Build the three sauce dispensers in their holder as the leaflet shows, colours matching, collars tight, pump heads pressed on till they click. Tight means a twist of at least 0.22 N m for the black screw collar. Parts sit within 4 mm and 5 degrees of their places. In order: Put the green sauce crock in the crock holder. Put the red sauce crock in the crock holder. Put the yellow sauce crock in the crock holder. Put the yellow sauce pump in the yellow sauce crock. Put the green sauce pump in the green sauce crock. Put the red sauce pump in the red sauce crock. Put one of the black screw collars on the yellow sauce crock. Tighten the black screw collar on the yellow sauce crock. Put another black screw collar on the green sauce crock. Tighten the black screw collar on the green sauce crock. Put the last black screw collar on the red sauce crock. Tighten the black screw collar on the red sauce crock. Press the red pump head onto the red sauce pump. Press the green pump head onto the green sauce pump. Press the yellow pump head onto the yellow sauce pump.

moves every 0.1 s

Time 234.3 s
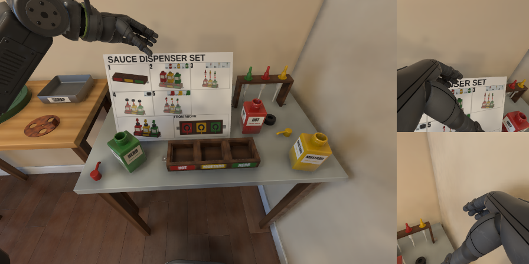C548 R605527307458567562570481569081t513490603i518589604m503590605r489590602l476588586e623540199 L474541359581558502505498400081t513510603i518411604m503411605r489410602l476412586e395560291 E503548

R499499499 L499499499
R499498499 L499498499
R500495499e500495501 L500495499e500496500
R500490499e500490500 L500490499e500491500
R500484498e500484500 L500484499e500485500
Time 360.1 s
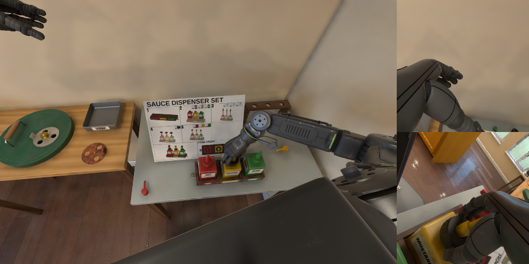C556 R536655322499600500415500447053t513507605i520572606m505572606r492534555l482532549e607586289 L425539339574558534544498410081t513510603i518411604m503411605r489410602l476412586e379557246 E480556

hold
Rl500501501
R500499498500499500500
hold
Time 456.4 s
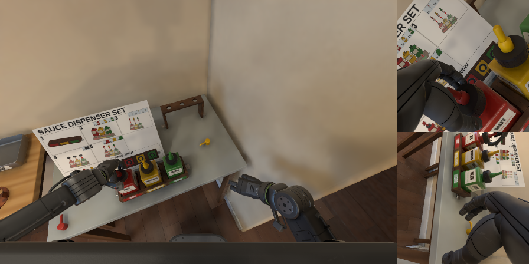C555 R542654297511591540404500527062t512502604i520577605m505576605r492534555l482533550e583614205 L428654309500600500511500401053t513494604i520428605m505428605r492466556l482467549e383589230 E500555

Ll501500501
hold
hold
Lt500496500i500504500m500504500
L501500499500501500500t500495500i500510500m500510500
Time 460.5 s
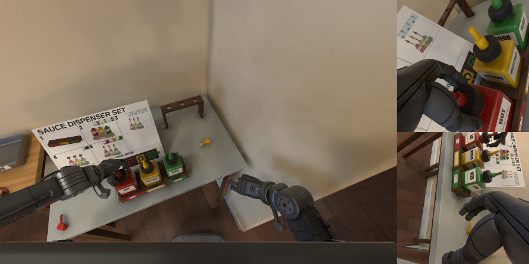C555 R542654297511591540404500527062t512502604i520577605m505576605r492534555l482533550e583614205 L429654308500600498479498402053t513494604i520428605m506428605r492466555l482467550e378579236 E500555

L498498500502463501500
hold
hold
hold
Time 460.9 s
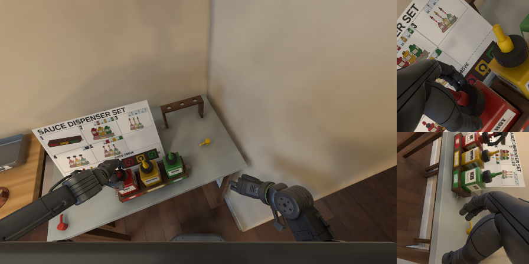C555 R542654297511591540404500527062t512502604i520577605m505576605r492534555l482533550e583614205 L428654309500600500511500401053t513494604i520428605m506428605r492466555l482467550e382588231 E500555

hold
hold
hold
Lt500494500i500505500m500506500
L501500500500501500500t500490500i500511500m500510500
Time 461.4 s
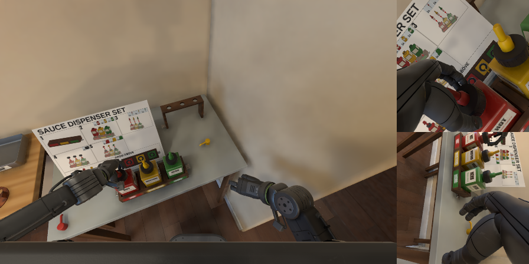C555 R542654297511591540404500527062t512502604i520577605m505576605r492534555l482533550e583614205 L428654309500600500511500401048t513491605i520430605m506431605r492466555l482467550e383588231 E500555

Lt500492500i500504500m500504500
L501500500500505500500t501482497i499507499m499508498r500500498l500500498
L501500499500523500500t502470492i498512498m499513496
L501500499500543500500t502468490i498514497m499515495r500500497
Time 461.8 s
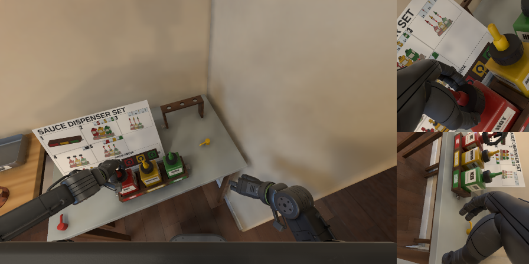C555 R542654297511591540404500527062t512502604i520577605m505576605r492534555l482533550e583614205 L429654309499600499497499400040t513486604i519434605m505433605r492466553l482467548e381586232 E500555

L501500499499555499500t502467490i499517497m500517495l501500498
L500500499499557499500m500518495r500500498
L498500499500553499500t502469490r500500498l501499498
L498500500501549499500t502470491i499515497m501517495r500500498l500500498
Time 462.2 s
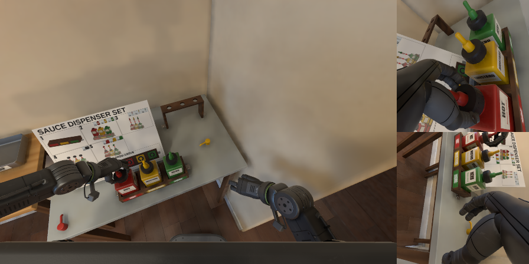C555 R542654296511591540404500527062t512502604i520577605m505576605r492534555l482533550e583614205 L429654308499600498438498422040t512486604i520434605m504433605r492466551l483467546e375571241 E500555

L498500500501545499500t502473493i499513498m501515496r500500498
L500500500500548499500t501476494i499512498m500513497r499500498l500500498
L501500500500555499500t500478495i498511498
L501500500500563498500t500479495i498510498m500512497r500499498
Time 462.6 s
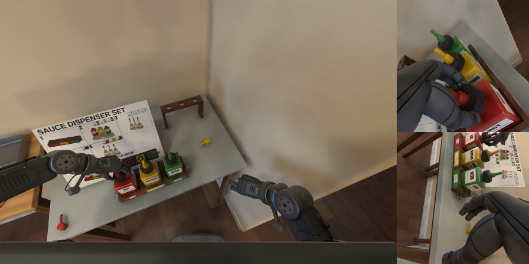C555 R542654297511591540404500527062t512502604i520577605m505576605r492534555l482533550e583614205 L428654309498600500405498468040t514486605i520434605m505433605r492467549l482467544e376571247 E500555

L501500500500567498500t500480496r500499499l500499499e517531530
L501499500499558498500
L501499500499538499500t500477494i499512498m500513497r500499499
Lt500475494m500514497l500499499
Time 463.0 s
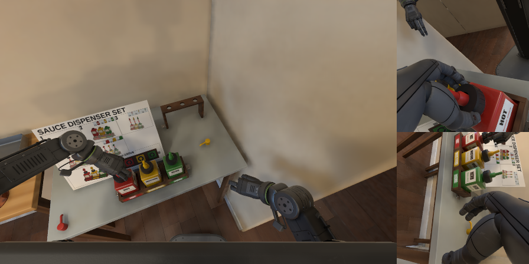C555 R542654296511591540404500527062t512502604i520577605m505576605r492534555l482533550e583614205 L428654308500600500404500527040t514487604i520434605m505433605r492465548l482466543e381580255 E500555

Lt500473493i499513498m500514496
L501499499500502500500t500472492i499514498m500515496r499499499
Lt499479495i499511499m500512497
Lt499481496i499509499m500511498
Lr500499500
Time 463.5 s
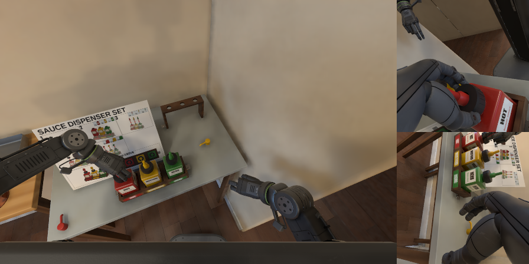C555 R542654297511591540404500527062t512502604i520577605m505576605r492534555l482533550e583614205 L428654309500600500404500529040t514487604i520434605m505433605r491464547l482465542e382581256 E500555

Lt498481496
Lt499489499i499505500m500506499
Lt500499500i500501500m500501500r500501500
L501500499500499500500t500501500i500499500m500499500
L501500499500497500500t500501500i500498500m500498500
L501500499500487500500t500501500i500498500m500498500e495492494
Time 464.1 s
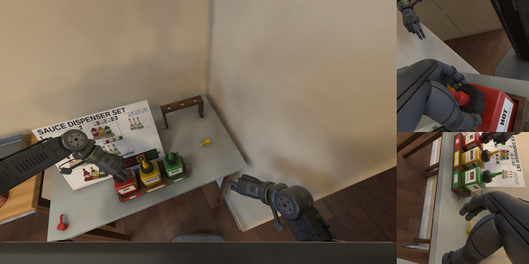C555 R542654297511591540404500527062t512502604i520577605m505576605r492534555l482533550e583614205 L428654309500600500404500527045t514489605i521432606m505432606r492465547l482465542e381580256 E500555

L501500499500467501500t500502500i500497500m500497500
L501499499500449501500t500506500i500495500m500495500r500500502l500500502
L500499498501438501500t499505500i500497500m500497500r500501503l500501502
L500499498501437500500t499503500i499498500r500501506l501502505
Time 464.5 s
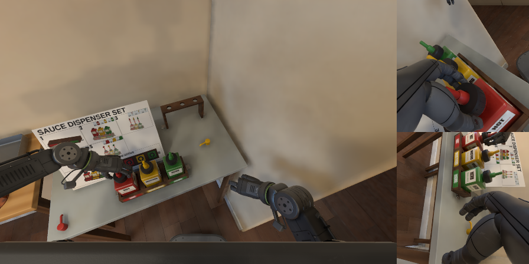C555 R542654296511591540404500527062t512502604i520577605m505576605r492534555l482533550e583614205 L428655309498600499404497472054t513494605i521428606m505427606r492466549l482466544e377574250 E500555

L501499498501443499500t499500500l500501503
L503498498502451498500
L505498498502454498500r500500502l500500501e498500482
L505498499501452499500r500500502l500500501e502515476
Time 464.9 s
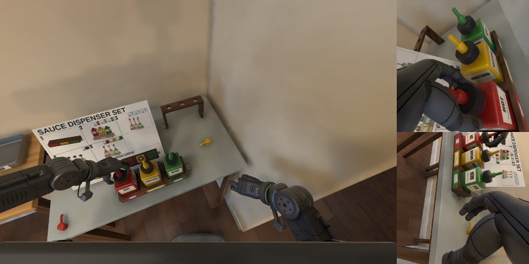C555 R542654297511591540404500527062t512502604i520577605m505576605r492534555l482533550e583614205 L428655308499600498431498428054t513494605i520428606m505427606r492466553l482467547e375568245 E500555

L503498500501448499500
L500497501502441500500r500500502l500500501
L498498501503438501500l500500501
L498498501503452502500l500500501
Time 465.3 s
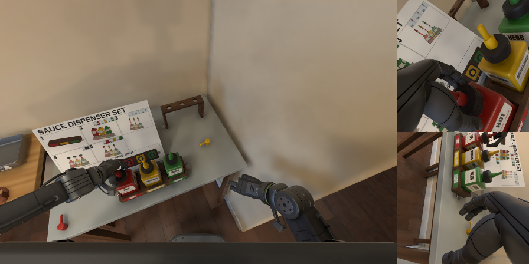C555 R542654297511591540404500527062t512502604i520577605m505576605r492534555l482533550e583614205 L429654309501600499495499400053t513494605i520428606m505427606r492466556l482467548e378580236 E500555

L498498500502472502500l501501502
hold
L500500499500497501500l501500501
hold
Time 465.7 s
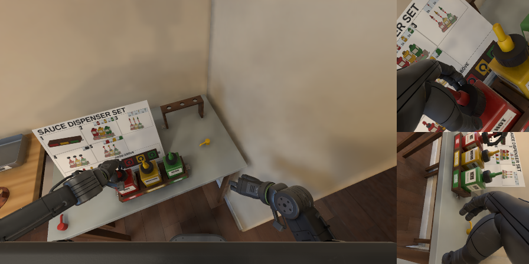C555 R542654297511591540404500527062t512502604i520577605m505576605r492534555l482533550e583614205 L428654309500600500511500401053t513494605i520428606m505427606r492466556l482467550e382587232 E500555

hold
Lt500496500i500504500m500505500
L501500500500501500500t500490500i500510500m500511500
Lt500496500i500501500m500502499r500500499
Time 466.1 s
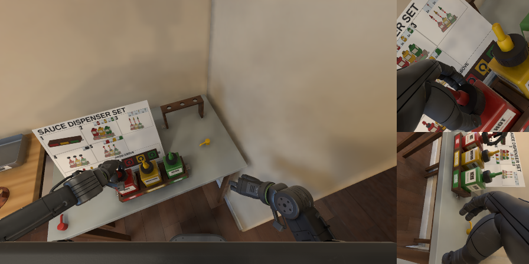C555 R542654297511591540404500527062t512502604i520577605m505576605r492534555l482533550e583614205 L428654309500600500511500401043t513489605i520433606m505433606r492466556l482467550e382587232 E500555

L500500500500505500500t501485498i500506499m500507498r500500498l500500498
L501500499500523500500t502474494i499511498m500511496r500500497
L501500499499543500500t503468491i499515497m500515496
L501500499499555500500t502470491r500500498l500500498
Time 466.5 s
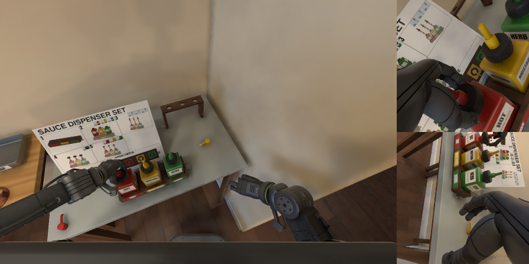C555 R542654297511591540404500527062t512502604i520577605m505576605r492534555l482533550e583614205 L429655309499600499481499402040t513486604i520434605m505433605r492466553l482467548e379582235 E500555

L500500499499556499500t502468490i499517497m500518495r500500498
L499499499500552499500r500500498l501500498
L498499500501547499500t503470491r500500498l501499498
L498499500501544499500t504472492i498514498m499516496r500500498
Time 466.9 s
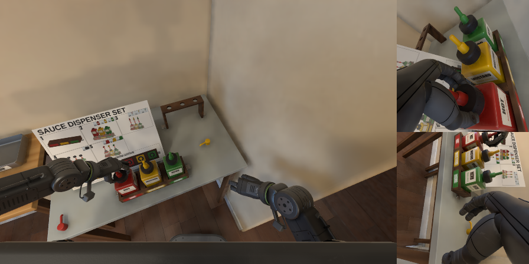C555 R542654296511591540404500527062t512502604i520577605m505576605r492534555l482533550e583614205 L429655308499600499429498430039t512486605i521435605m506434605r492466551l483466546e375569243 E500555

L499499500500545499500t503476494i498512498m499513497r500500498l500500498
L500500500500552499500t501478495i498511499m500512498r500500498l500500498
L501500500500560498500t500480495i499511498r500499498
L501499500500566498500l500499499
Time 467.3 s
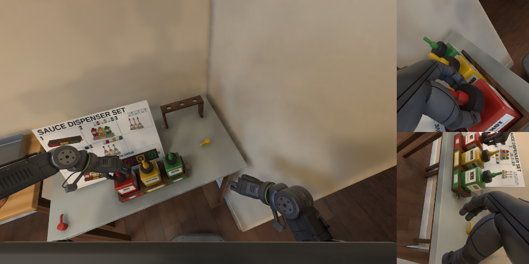C555 R542654297511591540404500527062t512502604i520577605m505576605r492534555l482533550e583614205 L428655309499600500402499482040t514486605i520434605m505433605r492466548l482466544e377573249 E500555

L501499500499562498500t500481496e517526532
L501499500499543499500t500479495r500499499
Lt500477495m500513497
Li499511498
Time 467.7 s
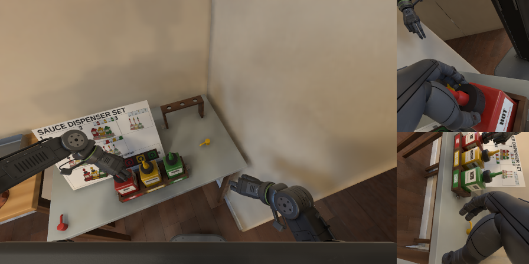C555 R542654296511591540404500527062t512502604i520577605m505576605r492534555l482533550e583614205 L428655308500600500404500529040t514487604i520434605m506434605r492465548l482465543e381579256 E500555

L501499498500502501500t500476494r499499499
hold
L501499499
Lt500478495m499511497
Lt500490499i499505500m500505499
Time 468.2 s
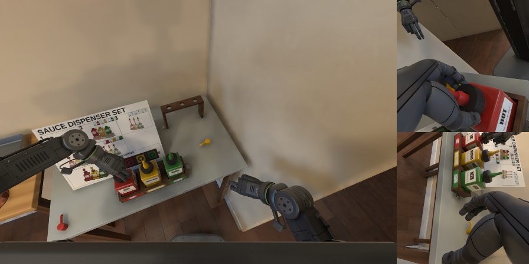C555 R542654297511591540404500527062t512502604i520577605m505576605r492534555l482533550e583614205 L428655308500600500404500529040t513487604i520434605m505434605r491464547l482465543e381580257 E500555

L501499499500499500500t500501500i500499500m501500500
L501499499500498500500t500501500m500499500
L501499499500496500500t500501500i500498500m500498500
L501499499500482500500t500501500i500498500m500498500
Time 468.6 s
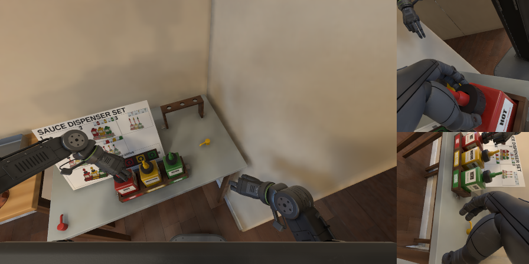C555 R542654297511591540404500527062t512502604i520577605m505576605r492534555l482533550e583614205 L428655309500600500404500526045t513490605i520432605m506432605r491464547l482465543e381580257 E500555

L501500499500462500500t500503500i500496500m500496500
L500500498500445501500t500506500i500495500m500496500r500501504l500501501
L500499498501436501500t500504500i500497500r500501503l500501504
L500498498501438500500t499502500r500502506
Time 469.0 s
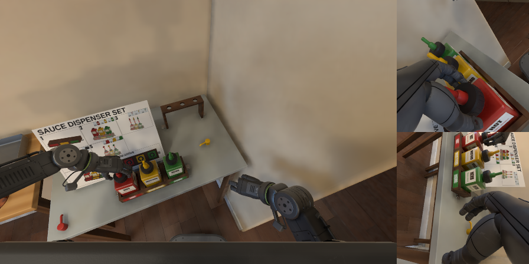C555 R542654296511591540404500527062t512502604i520577605m505576605r492534555l482533550e583614205 L428655309498600499406497467054t513494605i520428605m506428605r491465550l482466545e377573250 E500555

L501498499502446499500r500501504
L503498499502453498500r500500503
L504498499502454499500r500500502l500500501e499504481
L504498499501452499500r500500502l500500501e503518476
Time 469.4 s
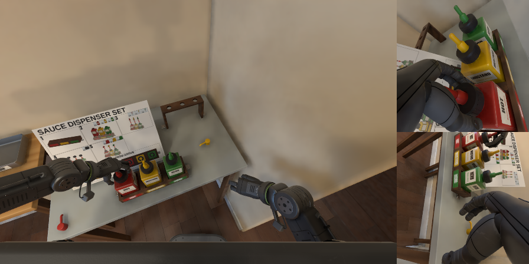C555 R542654296511591540404500527062t512502604i520577605m505576605r492534555l482533550e583614205 L429655308499600498438498421054t512494605i520428605m506428605r491466554l482466548e375568244 E500555

L503498500502447500500l500500501e508531472
L500498502502441501500l500500501
L498497502503441501500
L498497501503456501500l501500501
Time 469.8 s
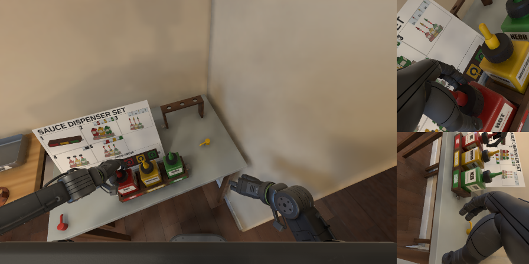C555 R542654297511591540404500527062t512502604i520577605m505576605r492534555l482533550e583614205 L429655309501600499498499400054t512494605i520428605m506428605r491466555l481466549e379581236 E500555

L499498500502476501500
hold
hold
Ll500501501
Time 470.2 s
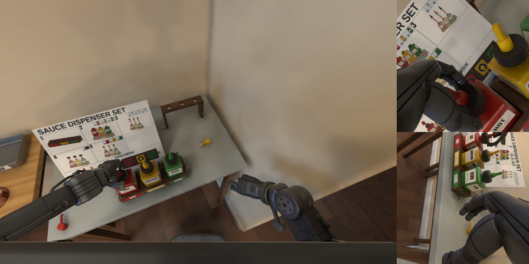C555 R542654297511591540404500527062t512502604i520577605m505576605r492534555l482533550e583614205 L429654309500600500511500401054t512494605i520428605m506428605r491466555l482467549e382587233 E500555

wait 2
Lt500497500i499504500m500503500
L500500499500501500500t500492500i499505500m500509500
Lt500490500i500505500m500505500
L500500499500505500500t500496500i500505500m500505500
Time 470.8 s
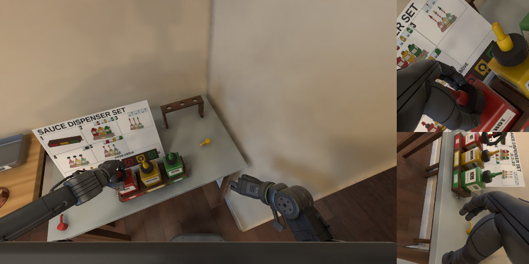C555 R542654297511591540404500527062t512502604i520577605m505576605r492534555l482533550e583614205 L428655309500600500510500401044t513489605i520432605m506433606r491466555l482467550e382586233 E500555

L501500499500523500500t500502500i500505500m499500500
L501500499499543500500t500494499i500503500m500504499
L501500499499554500500t501480497i499508499m500510498r500500498l500499498
L500500498499556499500t503468491i499513497m500515495l501500498
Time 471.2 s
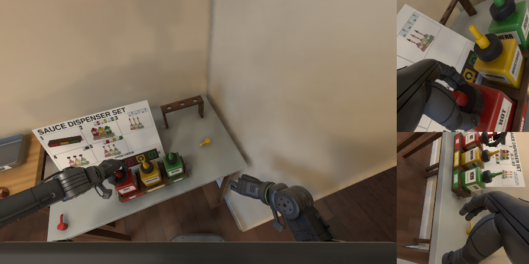C555 R542654297511591540404500527062t512502604i520577605m505576605r492534555l482533550e583614205 L429655308499600499465498406041t512488605i520434605m505433605r491466554l482467549e377577238 E500555

L499499499500552499500t503467490i499515497m500517495r500500497
L498499500501547499500t504467490i499517497m500518495l501500498
L499499501501543499500r500500498
L499499500500545500500t503470491i498516497r500500498l500500498
